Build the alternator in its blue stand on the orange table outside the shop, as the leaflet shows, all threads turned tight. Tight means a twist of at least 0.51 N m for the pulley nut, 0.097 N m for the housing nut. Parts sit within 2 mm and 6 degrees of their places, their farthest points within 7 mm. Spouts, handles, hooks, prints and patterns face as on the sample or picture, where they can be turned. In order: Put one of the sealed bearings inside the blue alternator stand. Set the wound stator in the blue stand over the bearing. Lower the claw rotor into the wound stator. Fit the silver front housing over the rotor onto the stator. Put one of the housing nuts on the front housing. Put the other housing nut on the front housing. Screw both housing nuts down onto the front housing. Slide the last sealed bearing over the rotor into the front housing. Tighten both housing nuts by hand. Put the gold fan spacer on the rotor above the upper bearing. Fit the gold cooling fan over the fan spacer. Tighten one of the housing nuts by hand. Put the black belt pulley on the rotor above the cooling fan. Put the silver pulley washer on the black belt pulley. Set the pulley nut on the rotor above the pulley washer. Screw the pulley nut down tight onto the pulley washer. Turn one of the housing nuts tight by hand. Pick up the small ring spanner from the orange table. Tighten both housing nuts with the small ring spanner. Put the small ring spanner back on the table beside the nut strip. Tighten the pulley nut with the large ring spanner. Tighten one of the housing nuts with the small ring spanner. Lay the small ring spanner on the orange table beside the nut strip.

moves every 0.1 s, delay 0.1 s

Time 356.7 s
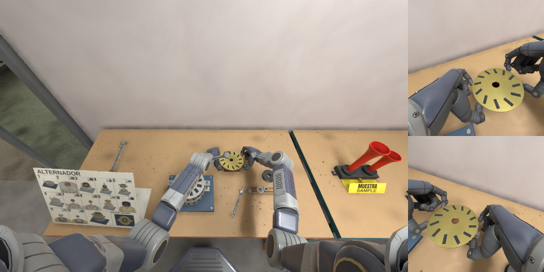C550 R550682360456590500498499600029t515516607i516578608m507543574r490540566l479539559e556633259 L522683359544590500501500400029t515484607i516422608m507457574r490460566l478461560e462630263 E500550

R494462497503500500500 L502462496504501499500t503501500
R489463494503500500500i500500499 L497463493504501499500i501503500
R483465491503500500500 L490465489503500499500
R475471486502500500500 L483471485t503501500
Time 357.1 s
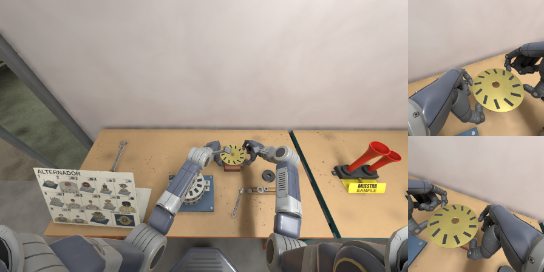C550 R549668359457590504498495600029t515516607i516578608m507543574r490540566l479539559e555633256 L521668359545589505501505400029t516484607i516422608m507457574r490460566l478461560e461631261 E500550

R469478482 L477478481
R466483480 L474483479
R465485480 L473485478
R465486480 L473486478i500502499
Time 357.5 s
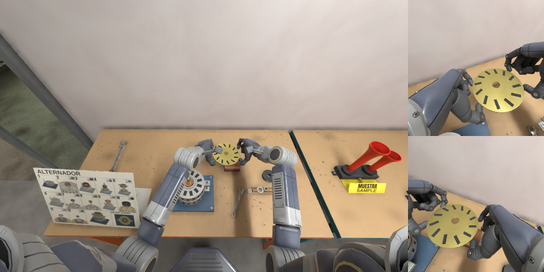C550 R538658352458590506498493600029t515516607i516578607m507543574r490540566l479539559e554634249 L511659352545589507502507400029t516484607i516422608m507457574r490460566l478461560e455634253 E500550

R465486480 L473486478t502501500
R465487479 L473488478
R465489479 L473490477
R464492478 L472492477i500501500
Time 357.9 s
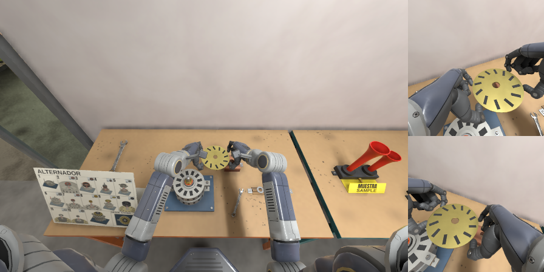C550 R525653344457590506498493600029t515516607i516578607m507543574r490540566l479539559e554635242 L498654344545589507502507400030t515484607i516423607m507457574r490460566l478461560e450635244 E500550

R463494478 L472495477
R464496478 L471497477
R464497479 L472498476t503500500
R464499479 L472499477
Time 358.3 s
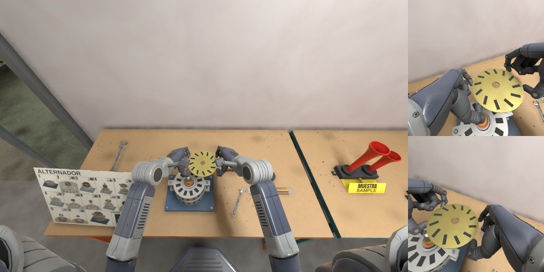C550 R512651335457590506498493600030t515516607i516578607m507543574r490540566l479539559e555635236 L484651335545589507502507400030t515484607i516422607m507457574r490460566l478461560e446634233 E500550

R465499479 L473501478
R473504483 L481505483
R483509490 L490510489
R491508495 L498509494
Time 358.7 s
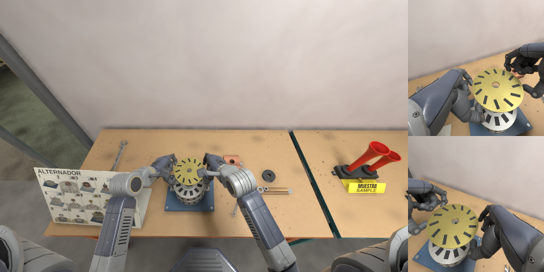C550 R499652328457590506498493600030t515516607i516578607m507543574r490540566l479539559e557634233 L472653327545589507502507400029t515484607i516422607m507457574r490460566l478461560e445632224 E500550

hold
R497499499
hold
hold
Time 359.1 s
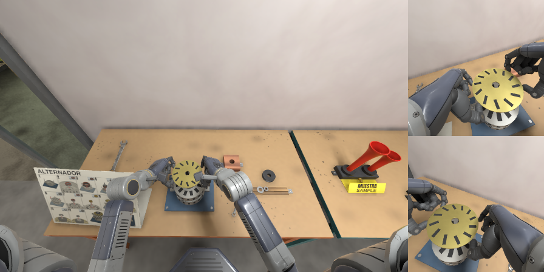C550 R498655327457590505498493600030t515516607i516578607m507543574r490540566l479539559e557634232 L471655326545589507502507400029t515484607i516422607m507457574r490460566l478461560e444632222 E500550

R497500498499501498500 L505503496499501498500
R497502497499501497500 L505506496499501497500
R497505498 L505509497499501498500t503501500
R497508499 L505510497
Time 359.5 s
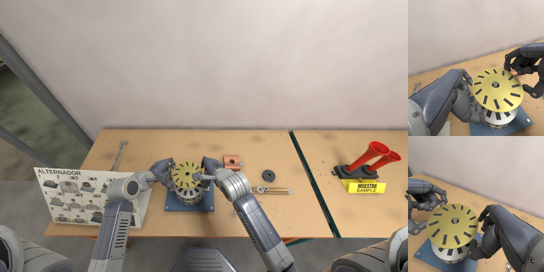C550 R498656326460592505498494600030t515516607i516578607m507543574r490540566l479539559e557634233 L471657326548588506502505400029t515484607i516422607m507457574r490460566l478461560e444632221 E500550

R497509499t506500500 L505510497
R497509499 L505510498
R497511499 L505512498
R497512499 L505513498
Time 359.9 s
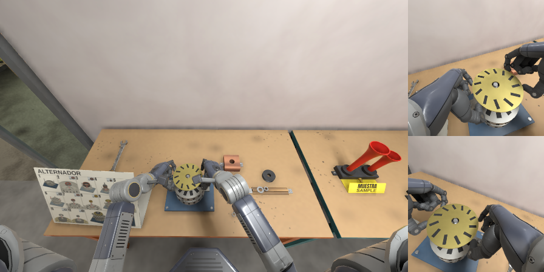C550 R498661326460592504498494600029t515516607i516578607m507543574r490540566l479539559e558634232 L471662326548588505502505400029t515484607i516422607m507457574r490460566l478461560e444632221 E500550

R497512499 L505513497
R497512499t506500500i500500501 L505513497
R497512499 L505513498i500502500
R497511499 L505512498
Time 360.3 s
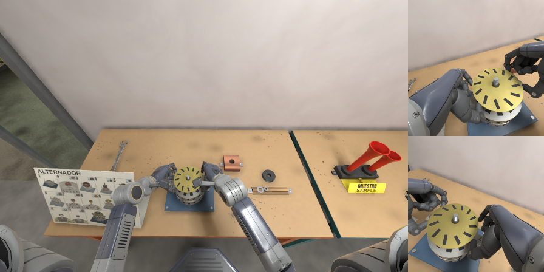C550 R498667326460592504498494600029t514516607i516578608m507543574r490540566l479539559e558634230 L471668326548588505502505400029t515484607i516422607m507457574r490460566l478461560e444631220 E500550

R497506499 Li501503500
L505502497
Ri500500499
Rt506499500
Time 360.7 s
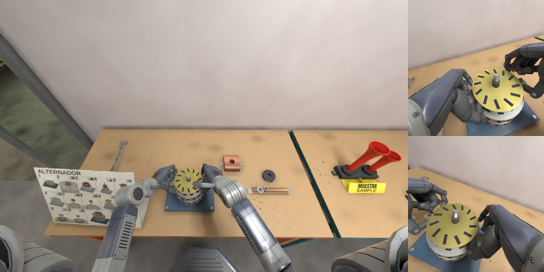C550 R498669326460592504498494600029t514516607i516578608m507543574r490540566l479539559e558634230 L471670326548588505502505400029t515484607i516422608m507457574r490460566l478461560e444631220 E500550

hold
R498498499t506496503i499502503 L504499498t504504503i500500503
R502498499t506495503 L500499498t504505503
R505497499t506495503 L496498497t504505503i500499503
R507496499t505497502 L494496497t503504502i500499502
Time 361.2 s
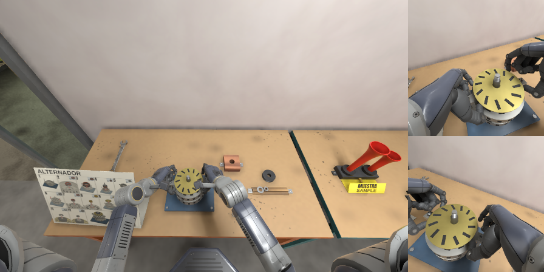C550 R499669326460591504498494600034t518513609i515580610m507543574r490540566l479539559e558634229 L470670326548588505501505400033t518487609i516422610m507457574r490460566l478461560e444631220 E500550

R508491500t498500500 L494491499t498500501i499499501
R505478499t496502499 L496478500t497498499i500499499
R502467499t496502499 L498466499t497498499i500499499
R500466500 L499467499i500499499
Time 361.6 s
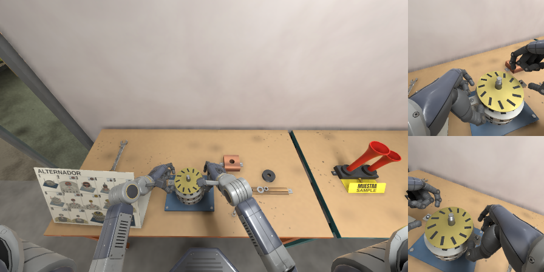C550 R501662326460591505499494600034t517512610i515580610m507543574r490540566l479539559e558634229 L468664326548588505501505400034t516488610i515420611m507457574r490460566l478461560e444631220 E500550

R500474499t499501500 L500474499
R500486499 L501486499
R500495499
hold
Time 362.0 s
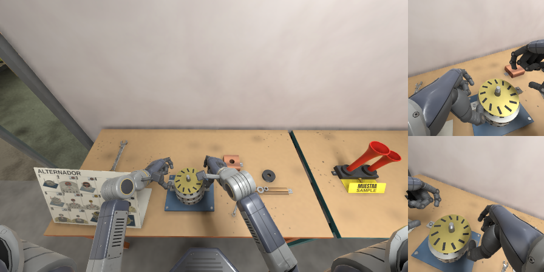C550 R501653326460591505499494600033t516513610i515580610m507543574r490540566l479539559e557634232 L468655326548588505501505400034t516487610i515420610m507457574r490460566l478461560e445632222 E500550

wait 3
R501500499
L501499499
hold
hold
Lt500499499i500501499
L499501499499497503500t501491497i501509497
L497503499498495507500t502488497i502512498
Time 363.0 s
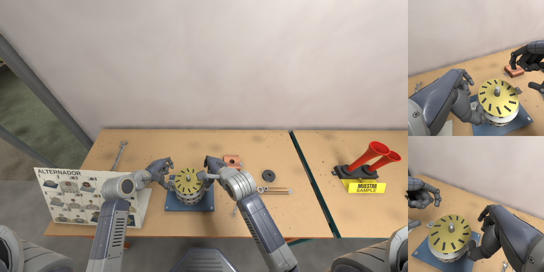C550 R501653326460591505499494600033t516514610i515580610m507543574r490540566l479539559e557634232 L468655326548588505501505400033t516487609i515420610m507457574r490460566l478461560e445632222 E500550

L496505499497493511500t501489498
L495507499497491514500t501491499i501506499
L494507500497490515500i501505500
L494507500496491515500i500505500
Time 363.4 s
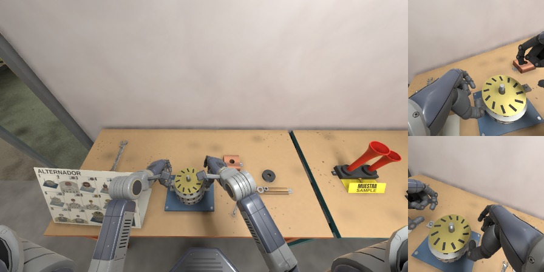C550 R501653326460591505499494600033t516514610i515580610m507543574r490540566l479539559e557634232 L466657326534594505511502401014t517474607i517432608m507457574r490460566l478461560e444632222 E500550

L496507500496491514500t500502500i500503500
L497507500497491513500t500501500
L497508500497493511500t500502500i500501500
L497511499498495508500t500497498i501505498m500500499r500500499l501500499
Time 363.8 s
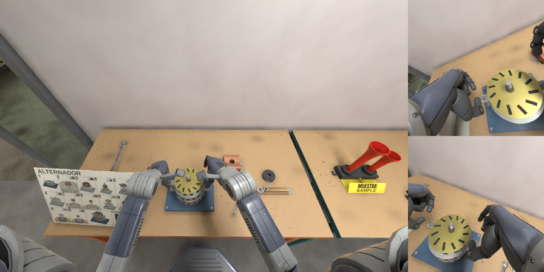C550 R501653326460591505499494600033t516514610i515580610m507543574r490540566l479539559e557634232 L463661326513599503524500403010t517472606i518436608m507457574r490460566l478461560e443633226 E500550

L499514499499496507500t500497500i500501500m500500501r500500501l501500500
L502517500499497506500t500496499i500503499m500499500r500500499
L502517500499497504500t500499501i500498501m499499501r500500501
L501516499499498502500
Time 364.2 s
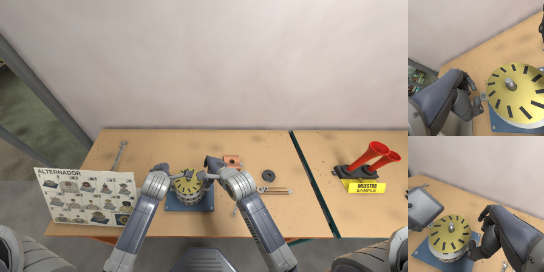C550 R501653326460591505499494600033t516514610i515580610m507543574r490540566l479539559e557634232 L463667326502600501531500405006t518469606i518439607m507457574r490460566l479461559e443633228 E500550

L501513499
L501510499
L500505499
hold
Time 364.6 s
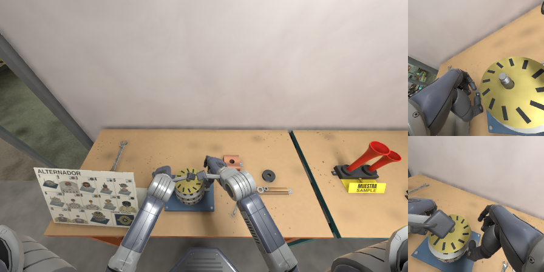C550 R501653326460591505499494600033t516514610i515580610m507543574r490540566l479539559e557634232 L463673326500600500532500405007t517469606i518437608m506456574r490460566l479461560e443633228 E500550

hold
hold
Lt500495500i500505500
L500500499
Li500505500
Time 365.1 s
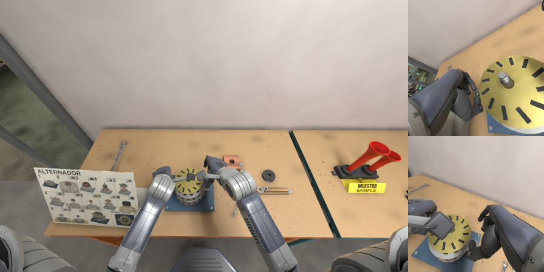C550 R501653326460591505499494600033t516514610i515580610m507543574r490540566l479539559e557634232 L463673326500600500532500405003t517466607i518440608m506456574r490460566l479461560e443633228 E500550

Lt500499500i501505500
Lt500503500i501505500
Lt500502499i500501499
Lt500498498i500504497m500500499r500500499l500500499
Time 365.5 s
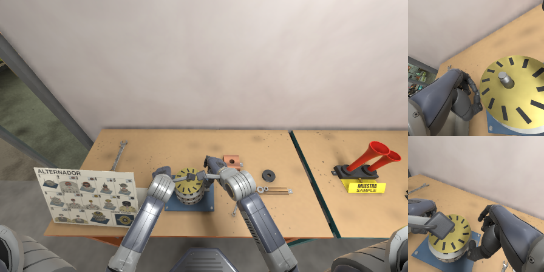C550 R501653326460591505499494600033t516514610i515580610m507543574r490540566l479539559e557634232 L463674326500600500532500405001t517466607i519444609m506456574r490460566l479461560e443633228 E500550

Lm500500498r500500498
Lt501496499i501504498r500500497l500499498
Lt501495498i501505497m500500498
Li501506497m500500498r500500498l500499498
Lt500494497i501507496
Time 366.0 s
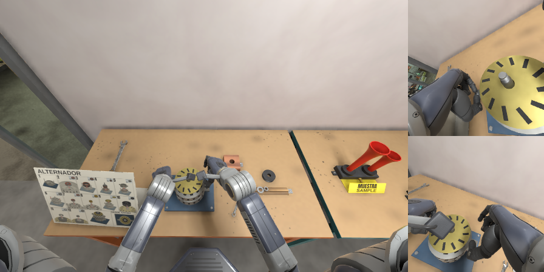C550 R501653326460591505499494600033t516514610i515580610m507543574r490540566l479539559e557634232 L463674326500600500532500405000t518465606i519444608m506456572r490460564l479460557e443633228 E500550

Lt501493497m500500498r500499499
Li502508496r500499499l500500499
Lt501492496i502509495
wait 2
Lt501490495i502511494m500500499r500500499
hold
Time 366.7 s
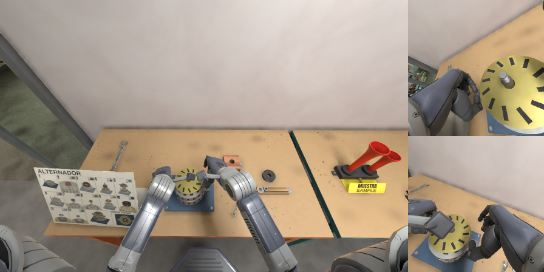C550 R501653326460591505499494600033t516514610i515580610m507543574r490540566l479539559e557634232 L463674326500600500533500405000t518465606i520444608m506456569r490459562l478460556e443633228 E500550

Lt501489494i499512492m500500499r499500499l500500499
Lt502488494i495511493m500500499r499500499
L498499499500500501500t503488494i496512492m500500498r500499498l500499498
Lt503487493i501514490
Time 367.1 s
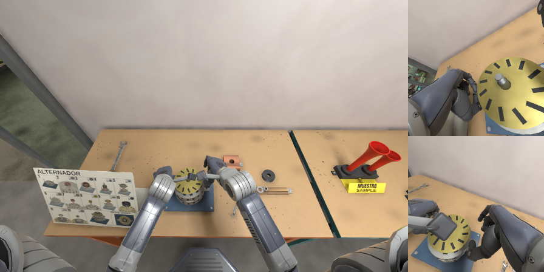C550 R501654326460591505499494600033t516514610i515580610m507543574r490540566l479539559e557634231 L464674326501600500532500405000t517464606i519445609m506456568r490459560l478460555e442633228 E500550

hold
L494500497t502486492i502514490
hold
Lt502485491i503515489
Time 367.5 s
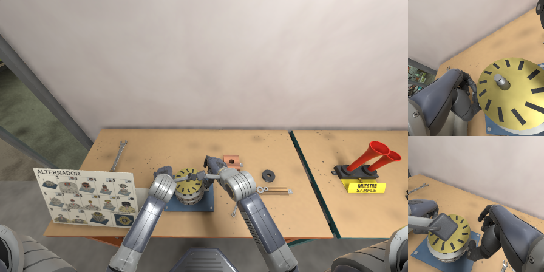C550 R501653326460591505499494600033t516514610i515580610m507543574r490540566l479539559e557634231 L464674326500600500531500405000t518464606i519445609m506456567r490458559l478459553e443633228 E500550

Lt502484491m500500499r500500499
Lt503484490i504516488
hold
Lt502483489i504517487l501500499
hold
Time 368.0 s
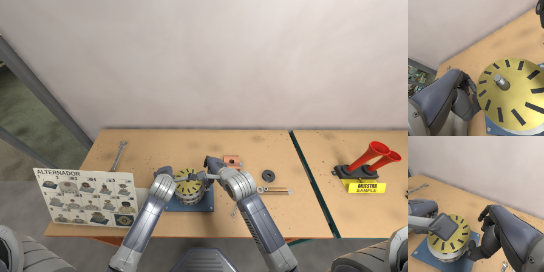C550 R501653326460591505499494600033t516514610i515580610m507543574r490540566l479539559e557634231 L464674326500600500531500405000t518464606i519445609m506456566r490458558l478459553e442633228 E500550

L498499498500500500500t502482488i504518486m500499499
hold
L497499498t503481488r499499499
hold
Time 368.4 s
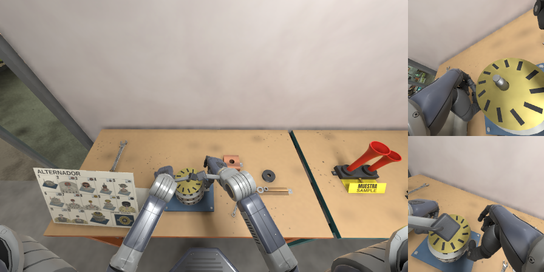C550 R501653326460591505499494600033t516514610i515580610m507543574r490540566l479539559e557634231 L465674327500600500531500405000t517464606i519447608m506455565r490458558l479459553e443633228 E500550

L499499499500500500500t504480487i504518486m500500499l500500499
Lt503479486i504516489r500500499
hold
L500500500t502480486i504517487l500499499
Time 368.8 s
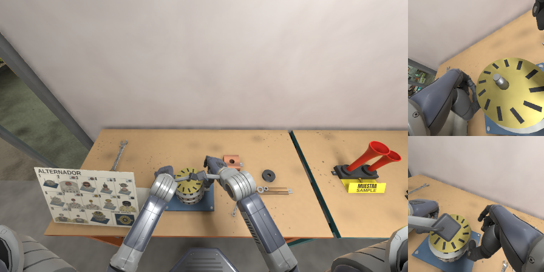C550 R501653326460591505499494600033t516514610i515580610m507543574r490540566l479539559e557634232 L465673327501600500531500405000t519460605i520451606m506455564r490457557l478459552e443634229 E500550

Lt503479485i505517486m500500499r500499499
Li505517485
Lt503480485i505516486
Li505515486
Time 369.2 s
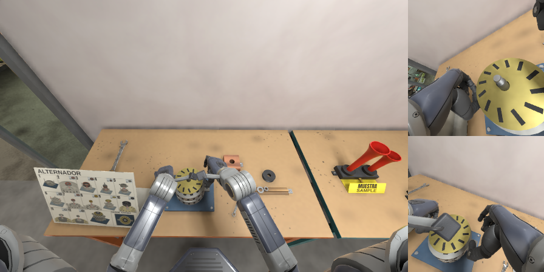C550 R501653326460591505499494600033t516514610i515580610m507543574r490540566l479539559e557634232 L465673327501600500531500405000t519460605i520451606m506455563r490457556l478458551e443634229 E500550

L497500498t502484487i504512489m500500501r500501501l500501501
L493500497500499501500t500497496i501499496m500499504r500502503l500500503
L493500497t499510501i499485501m500501508r500501505l501502506
Lt498516502i498481503m500501509r500502508l501502507
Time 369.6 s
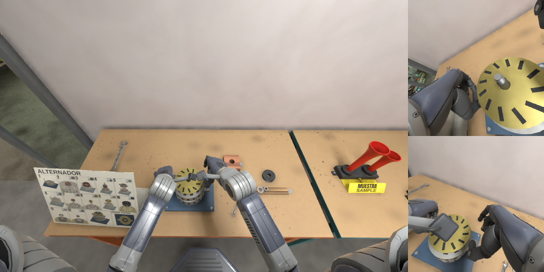C550 R501653326460591505499494600033t516514610i515580610m507543574r490540566l479539559e557634232 L464674327500600500531500405000t519459604i520450605m506455564r490458558l478459552e443633228 E500550

Li498483504m500501507
Lt499507501i499494502
Lt500501500i499500500
Lt501498499i500503500r500500501
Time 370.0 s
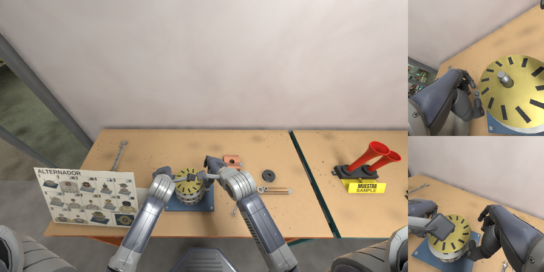C550 R501653326460591505499494600033t516514610i515580610m507543574r490540566l479539559e557634232 L463674326500600500532500405016t517475606i518431608m506456574r490460565l479461559e443633228 E500550

hold
Lt500498500i500502500
L500499499t500498500
Li500501500
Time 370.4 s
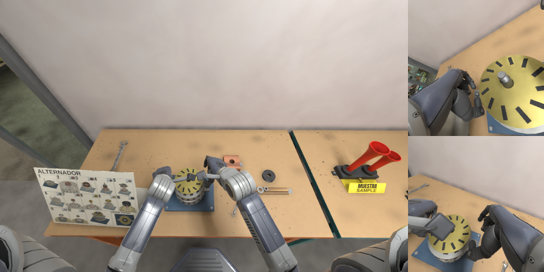C550 R501653326460591505499494600033t516514610i515580610m507543574r490540566l479539559e557634232 L463674326500600500532500405012t518472606i518434608m506456574r490460566l479461559e443633228 E500550

Lt500499501
Li500501500
L500500499500504500500t500498501i500503500
L501500499500520500500t500495498i500506497m500500499r500500499e494498494
L500500499499536500500t500498500i500502500m500501500r500499500e490498493
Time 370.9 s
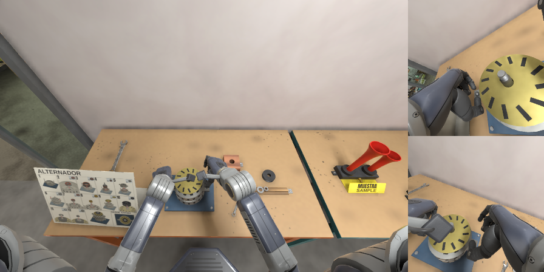C550 R501653326460591505499494600033t516514610i515580610m507543574r490540566l479539559e557634232 L463674326500600500526500403009t518470607i518436608m506456574r490460566l479461559e443633228 E500550

L499499500500532500500t500495498i501505498m500500499r500500499l500500499
L499499500501515500500t500501501i500499501m500500501r500500501l500500501
L500499499
hold
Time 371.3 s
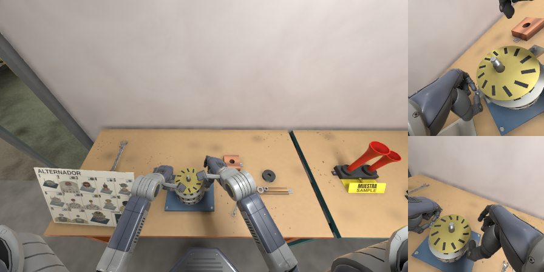C550 R501653326460591505499494600033t516514610i515580610m507543574r490540566l479539559e558634232 L463674327500600500491500400004t518467606i518439607m506457574r490460566l478461559e441633226 E500550

L501500499500500500500t500500501i500500501
L500500499500501500500t500495500i500505500
L500500499500503500500
L500500499500503500500i501505500
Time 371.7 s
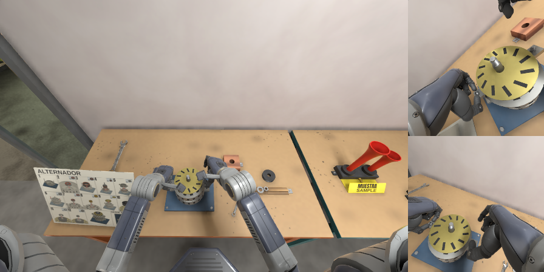C550 R501653326460591505499494600033t516514610i515580610m507543574r490540566l479539559e557634232 L463674327500600500489500401002t518466607i518441608m506457574r490460567l478461560e441633226 E500550

L500500499500502500500i501505500
Lt500503500i500501500
Lt500499498i500503498m500500499r500500498l500500499
Lt500497498i500505497m500500498l501500498
Li501505498m500500497r500500497
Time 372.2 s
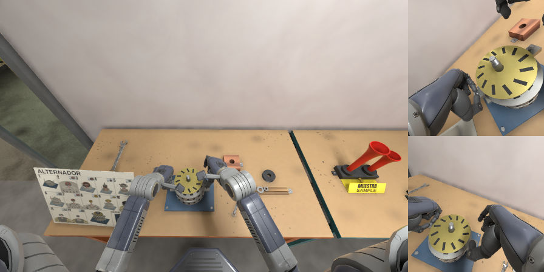C550 R501653326460591505499494600033t516514610i515580610m507543574r490540566l479539559e557634232 L463674327500600500487500401000t518465606i518444608m506457574r490460566l478461559e441633226 E500550

Ll500500498
Lt500496498i501506497m500500498
Lt500495498r500499499l500500499
Li501507496m500500499r500499499l500500499
Lt501494497m500500499r500499499
Li502508496r500500499
Lt501493496i502509495m500500499r500500499l501500499
Lt501492496m500500499
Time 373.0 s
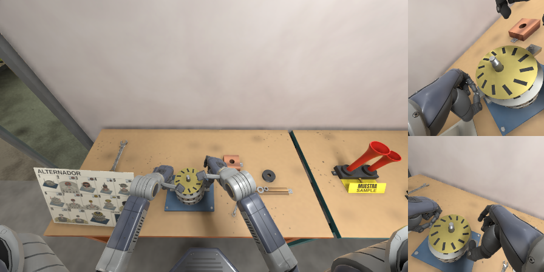C550 R501653326460591505499494600033t516514610i515580610m507543574r490540566l479539559e557634232 L463674327500600500487500401000t518464606i519444608m506457570r490459562l478461556e441633226 E500550

hold
Lt501491495i502510494m500500499r500500499l500499499
hold
Lt501490494i501511493m500500499
hold
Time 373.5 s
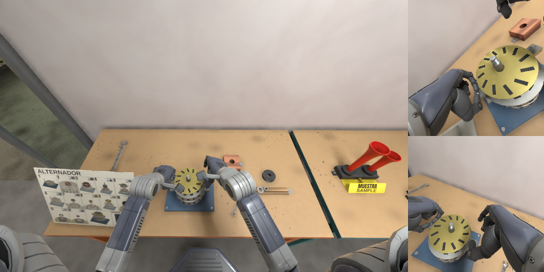C550 R501653326460591505499494600033t516514610i515580610m507543574r490540566l479539559e557634232 L462674327500600500487500401000t519465606i523444608m506456569r490459561l479460555e441633226 E500550

Lt501488493i496512492m500500499r500499499l500500499
Lt502487493
Li496513492
L498500499500501500500t504486492i500515491m500499499r500500499
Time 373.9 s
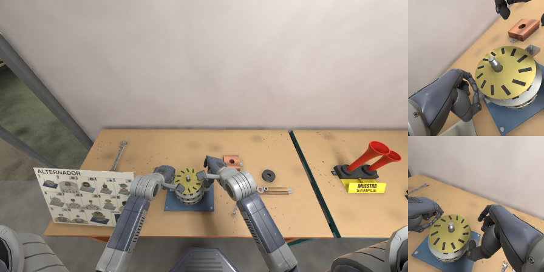C550 R501653326460591505499494600033t516514610i515580610m507543574r490540566l479539559e557634232 L463674327500600500487500401000t516464606i520444608m506456568r490458560l478460554e440633226 E500550

L498500499500510500500
L499500499500518500500t504485490i502516490m500500499l500500499
L500500499501515500500
Lt503483489i502517489m500500499r499500499
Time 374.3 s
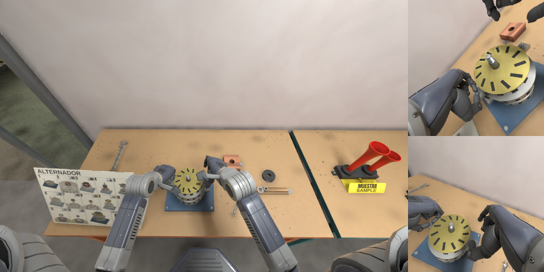C550 R501653326460591505499494600033t516514610i515580610m507543574r490540566l479539559e557634232 L463673327500600500471500404000t518465607i519444608m506456566r490458559l478460553e442633226 E500550

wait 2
Lt503481488i503518488m500500499r500499499l501499499
hold
Lt504480487i504519487
L499500499500501500500
L499501499499509500500t504479486i504520486m500500499r500500499
